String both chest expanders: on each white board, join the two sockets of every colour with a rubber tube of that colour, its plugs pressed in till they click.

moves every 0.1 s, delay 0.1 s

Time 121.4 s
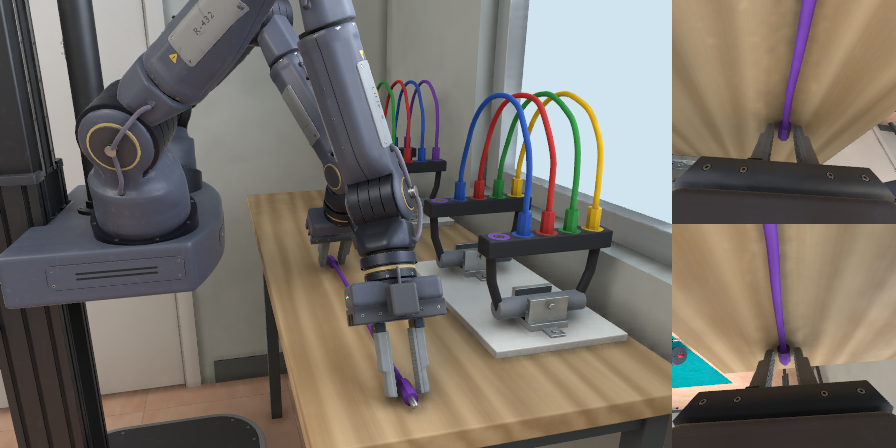C517 R519592380511587451598500520027e488466413 L496592486485587548404500471027e466480491

hold
R499499501500500500473 L499500500500500500473
hold
hold
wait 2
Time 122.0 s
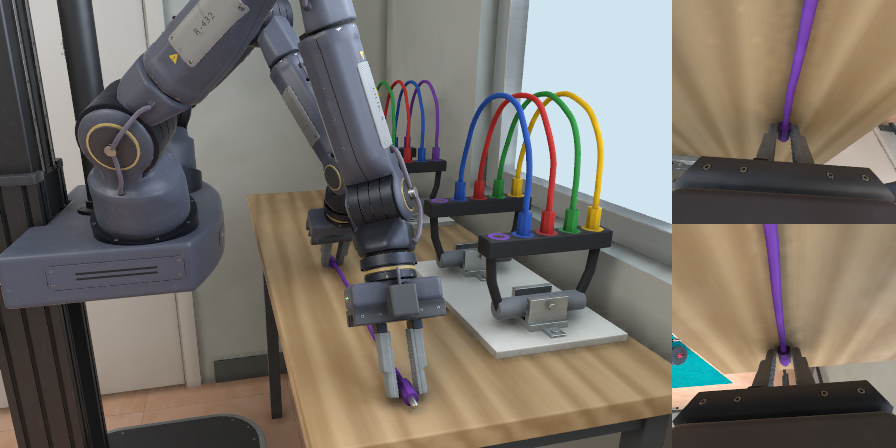C517 R518592380510587451598500520016e488466413 L496592486485587548404500471016e466481491

hold
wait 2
R499491500 L498492501
R499483500502500500500 L498483500499500499500
R498476501508502499500 L499475500494498495500
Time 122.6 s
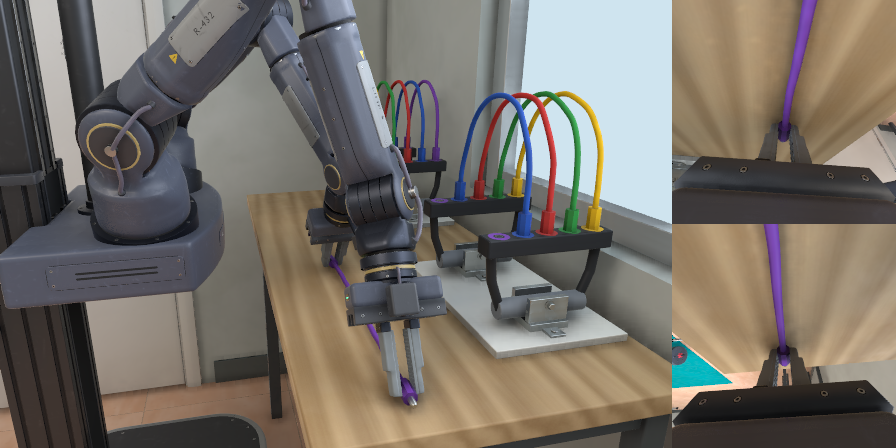C517 R519591380511587451598500520016e487465413 L496591486485587548404499471015e466480491

R498472502514505498500 L500472500489495491500
R501469503517507497500 L502470500486493489500
R503471504517507496500 L503471499486494490500
R504473506518507496500 L506472498485494490500
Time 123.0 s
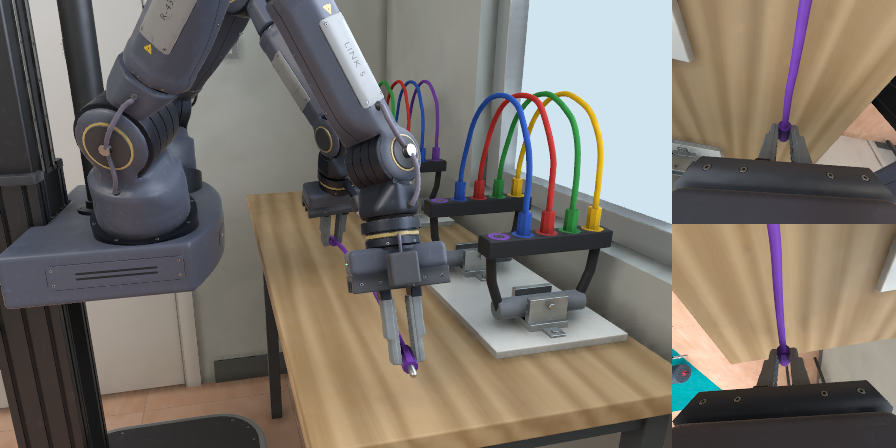C517 R519579381510593466599494513016e473457404 L496580486493593535407506465015e460466499

R505473507518506497500 L507473497485494489500
R507474508518506497500 L509474498486494489500
R508475509518507497500 L511474498486494489500
R510475511519507497500 L513475497485493489500
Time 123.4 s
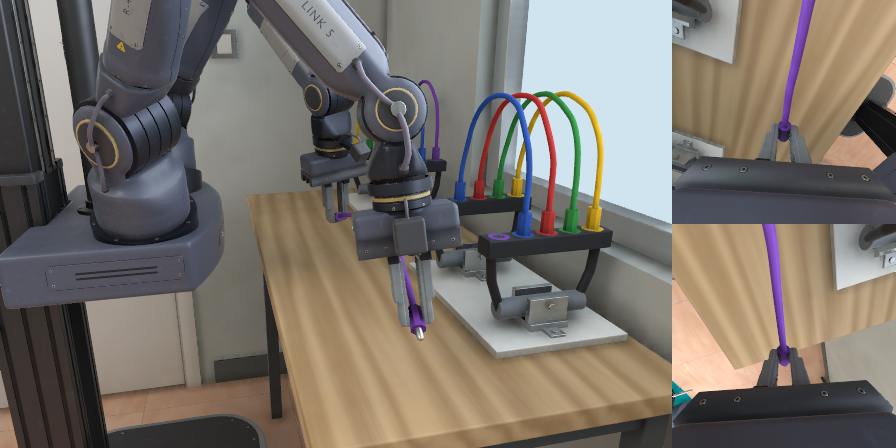C517 R521568383513599490599487501016e460453396 L500568485505599514411511455015e453454511

R511476512518506496500 L513477496486494489500
R513478512518506496500 L515478496486494489500
R514479513518507497500 L518478496486494489500
R515480515518507497500 L520480495486494489500
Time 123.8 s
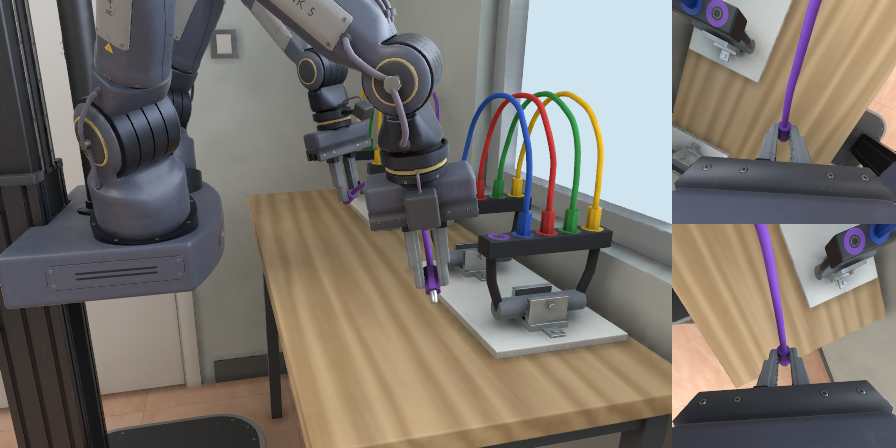C517 R527558387518597515598483487016e455453392 L506558483521598494418514444015e447448521

R516481516518507497500 L520481494485494489500
R518481517518507497500 L522481494485493489500
R519483519518507496500 L524483493486493489500
R519485519518507496500 L525485492486494489500
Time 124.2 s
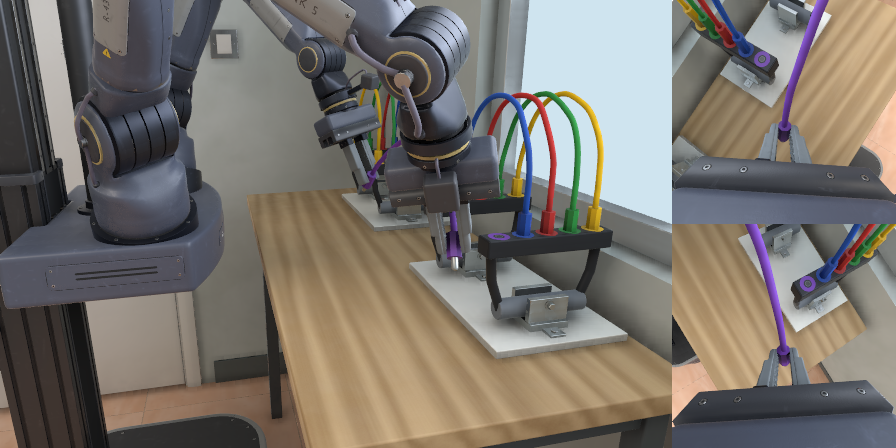C517 R534550394525589537595485473016e455455388 L515550480538590477427513433015e445445528

R519486521518507497500 L527486491485494488500
R520487523517506497500 L527487491486494488500
R521489525518507496500 L528489489485494488500
R520491526518507496500 L529491487485494489500
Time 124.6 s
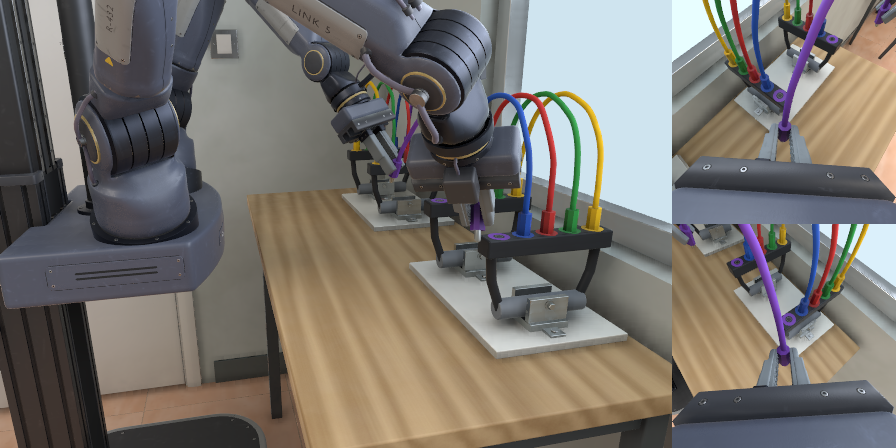C517 R543545402534576556591489460016e457459384 L527544476554576464435510425015e447447530

R519493528518507497500 L529494485486494489500
R518496530517506497500 L528496483486494489500
R515498528516506497500 L525498482487494490500
R508499518510504498500 L514499489492496494500
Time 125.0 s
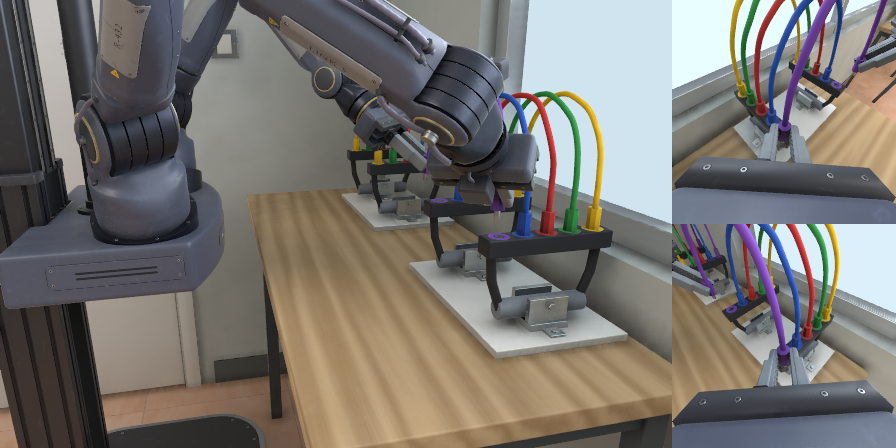C517 R552542414543557570586497449016e461466380 L540542469568557455443503418015e455452527

L504499496497499497500
hold
hold
hold
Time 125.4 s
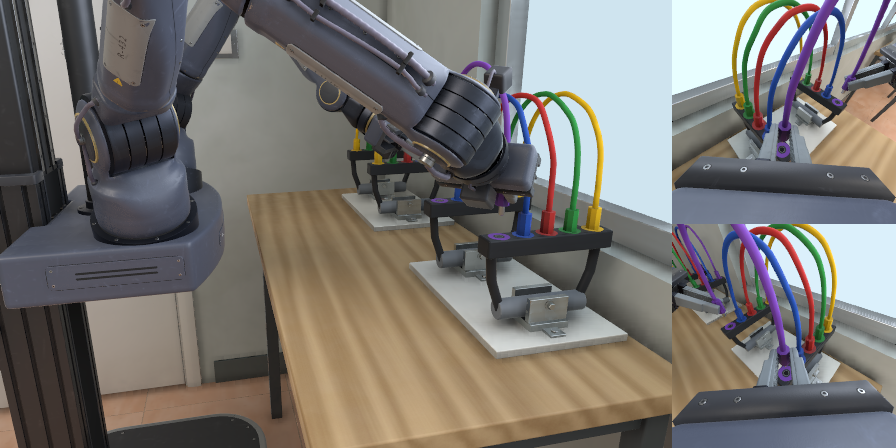C517 R554542418547550573584500446015e462468378 L544542466573550453446500416015e458455525

R499507501 L498509500
R498515501 L497517500501500501500
R498517501501500500500 L498518500
R499513501 L499513500
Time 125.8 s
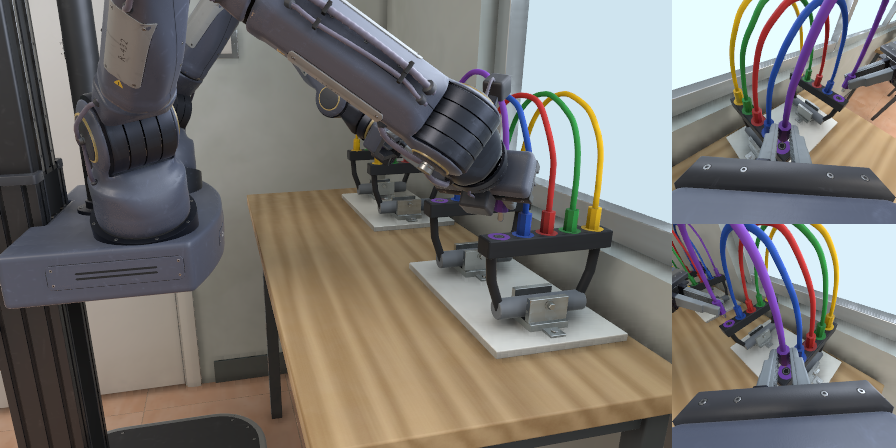C517 R554545418547550573584500446015e463470377 L544546466573550453446500416015e460456523

R499511501 L499512501
R499512501499500500500 L499513501
R498517500498500500500 L498517501500500502500
R499523501498500501500 L498524501501500504500
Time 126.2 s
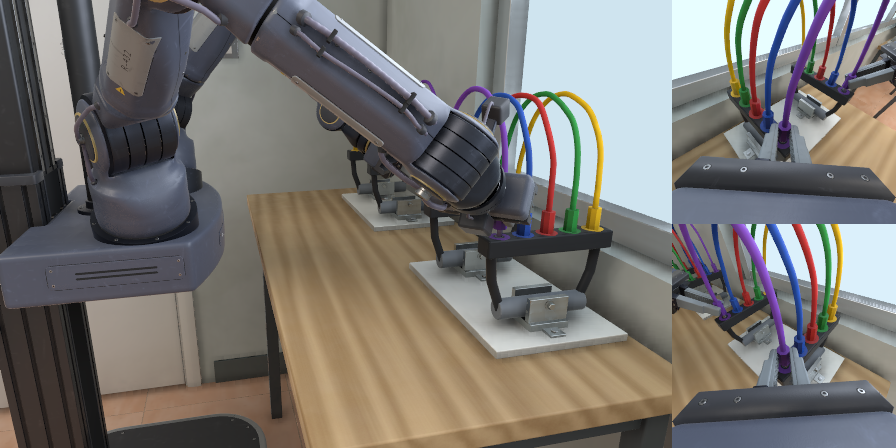C517 R554550418547549573584500446016e464474375 L544551466573551454446500416015e462459522

R499524501498500502500 L498526501
R499525501 L498529501502500506500
R499525501497500504500 L498527501
R499524501 L498526501
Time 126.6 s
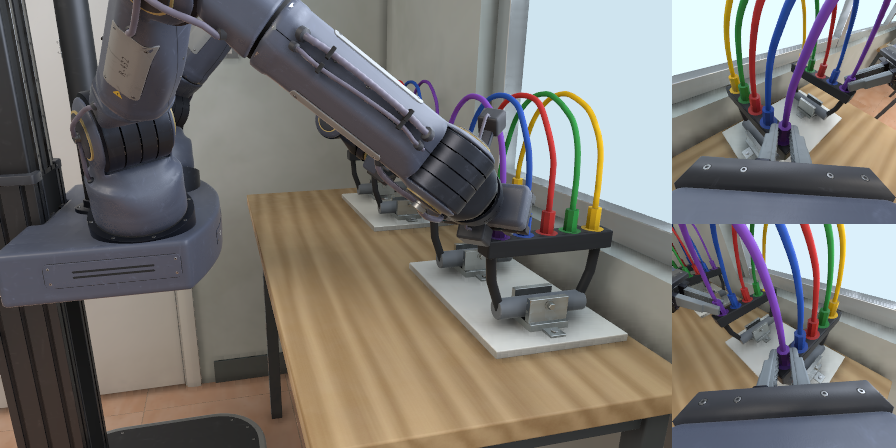C517 R554553418548548573584499446016e466477373 L544553466574549453446500416015e465462521

R499516501497500503500 L498517501503501505500
R499506501498500503500 L498508501503501503500
R499501501498500502500 L498502501
R499497501 L498498501502500502500
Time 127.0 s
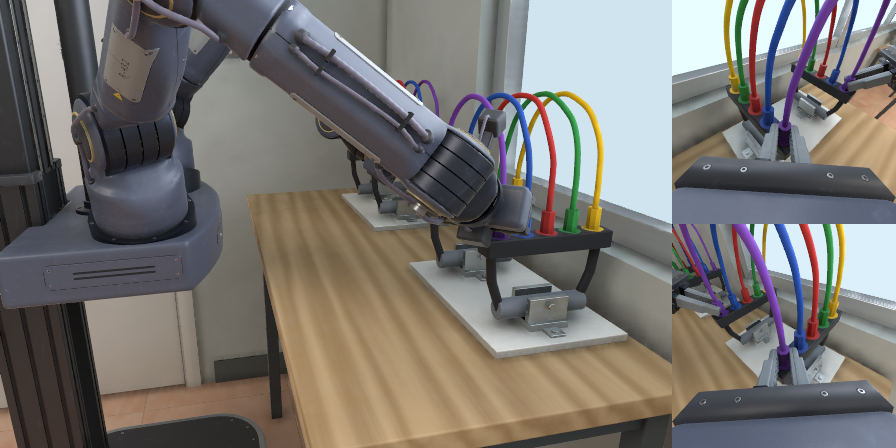C517 R554553418548548574584499446015e465477374 L544553466574549453446500416015e465461522

R499496501 L498497501
hold
hold
R498498501 L498497501
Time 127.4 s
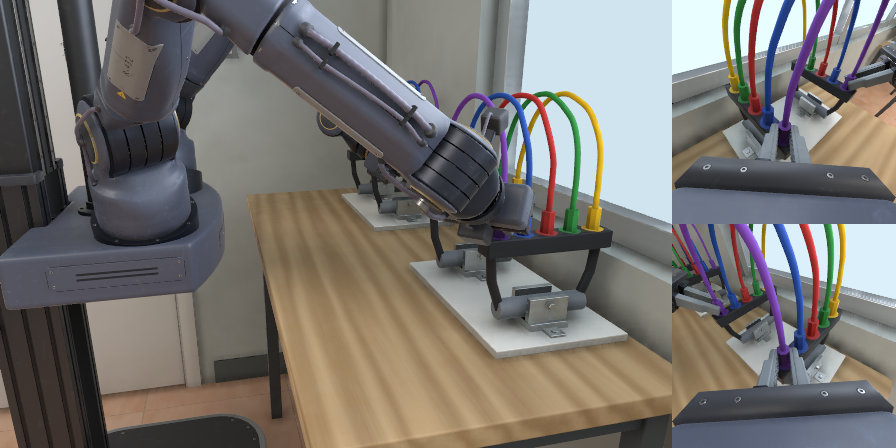C517 R554553418547550573584500446015e465475375 L544553466573551454446500416015e463460522

hold
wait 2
R498498501501500500512 L498497501500500499512
hold
hold
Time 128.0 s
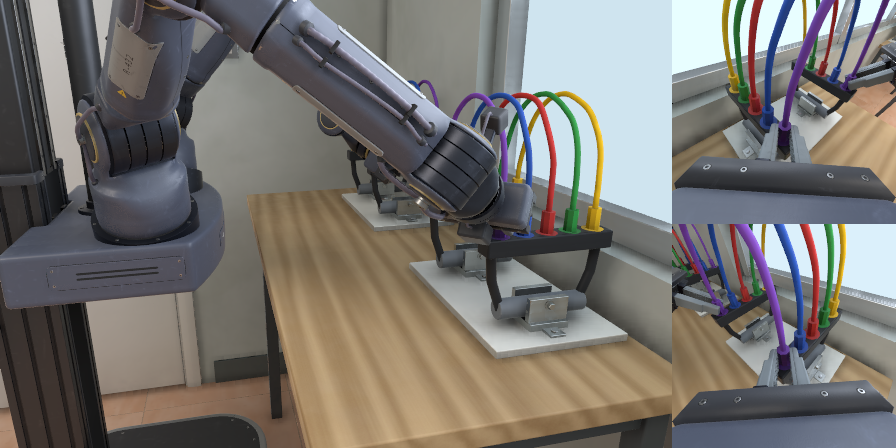C517 R554553418547550573584500446015e465475374 L544553466573551454446500416015e463460521

hold
hold
hold
R498498498 L497500502
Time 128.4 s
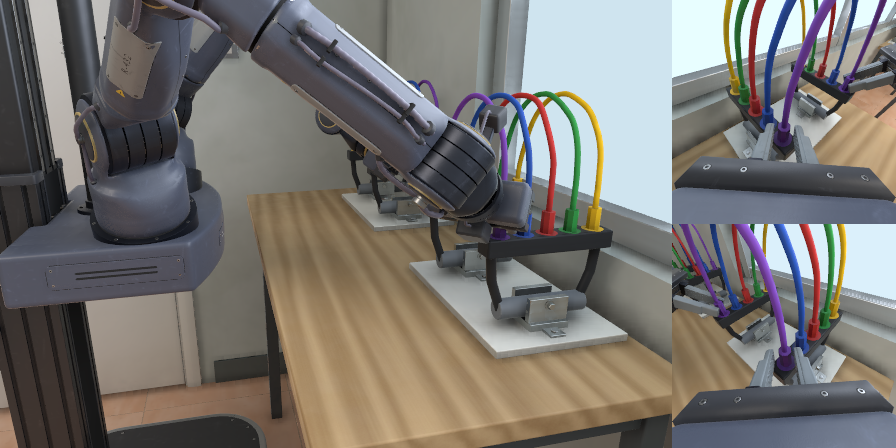C517 R554553419547549573584500446027e465475374 L544552466573550454446500416027e463460521

R494493492 L491495506
R488486485500500499513 L482488511500500500513
R482481478 L474482514
R478478474500500500525 L469478515500501500525
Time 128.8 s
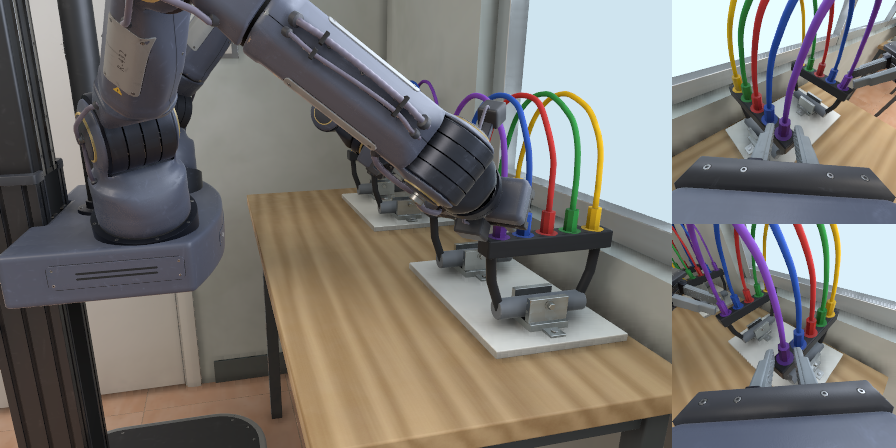C517 R552550415547549573584500446027e462473374 L540550468573550454446500416027e460457523

R475476474 L466475514
R473474477500500500514 L465474511500500500535
R472474480 L466474508
R472472482500500500509 L466473506500500500519
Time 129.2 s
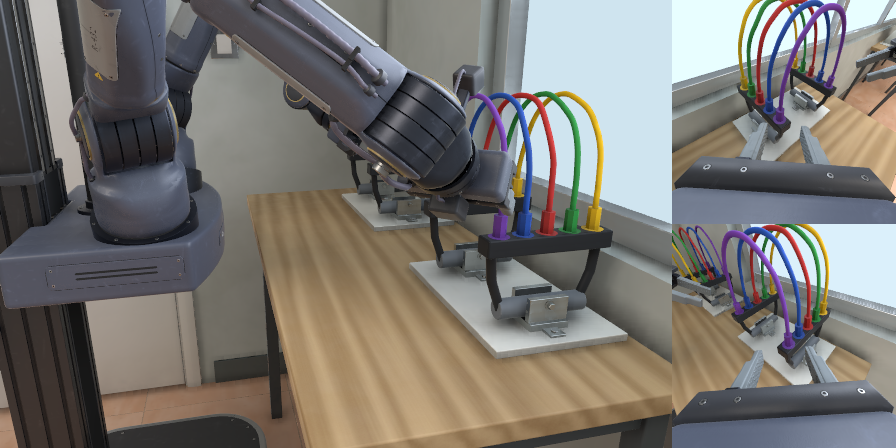C517 R542540404547549573584500446063e452465376 L527540474573550453446501416053e448447530

R472472485 L467472504
R475475489 L472476502
R486486494 L485487501
hold
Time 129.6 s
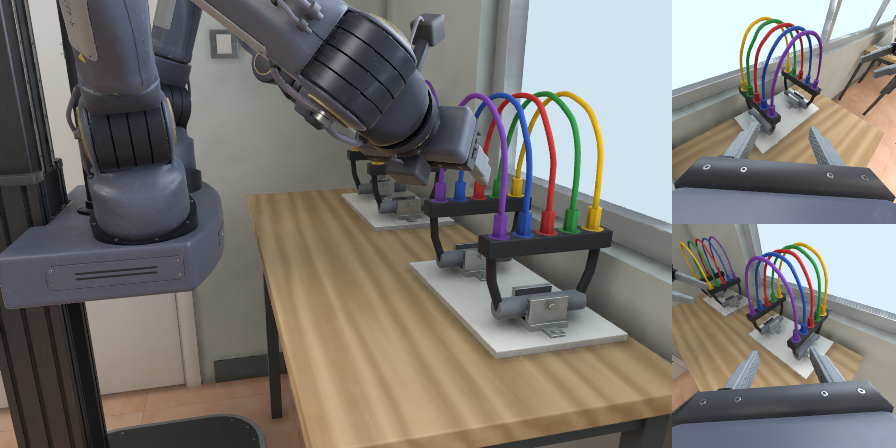C517 R530529397548549573584500445072e443456382 L513529476573550453446501416072e431439535

L500500500
hold
hold
R498499501
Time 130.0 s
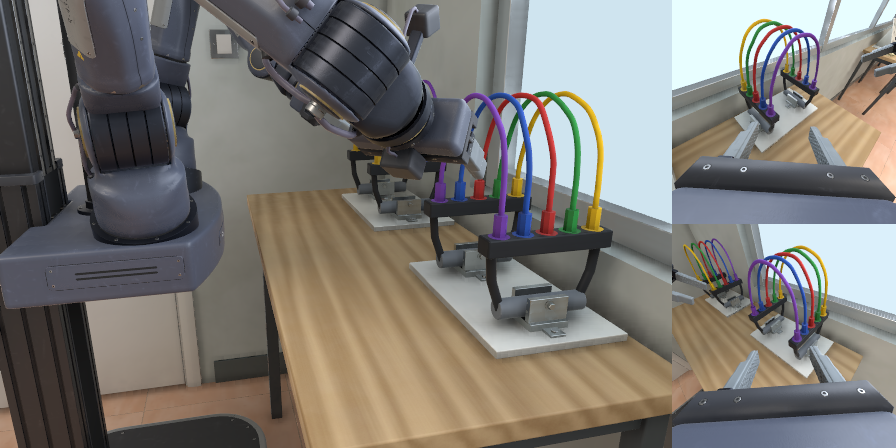C517 R530528397547549573584500446072e443456382 L512528476573551454446500416072e430439535

hold
hold
hold
hold
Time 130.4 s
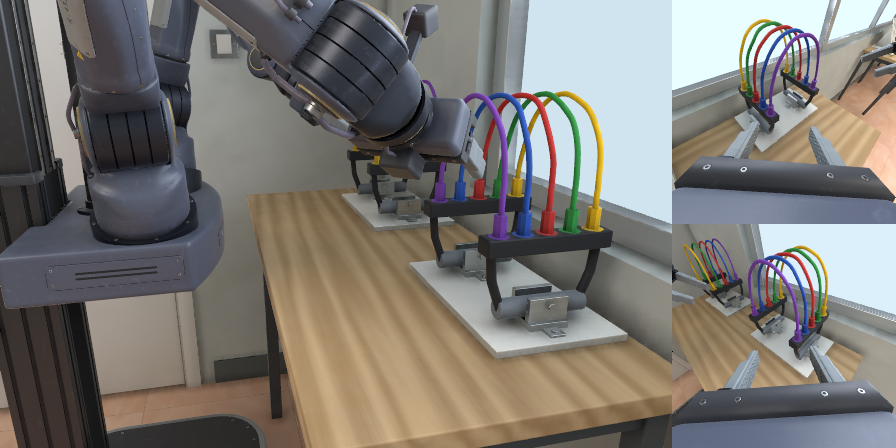C517 R530528397547549573584500446072e443456382 L512528476573551453446501416072e430439535

hold
hold
hold
hold
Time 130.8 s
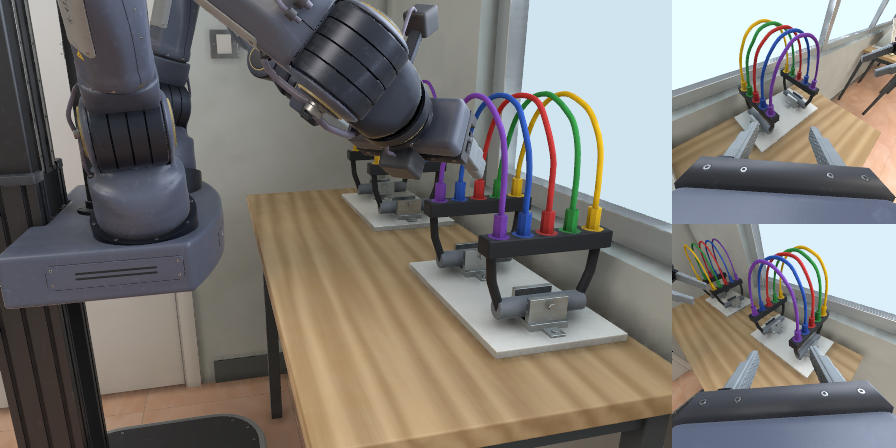C517 R530528397547549573584500446072e443456382 L512528476573551453446501416072e430439535

done
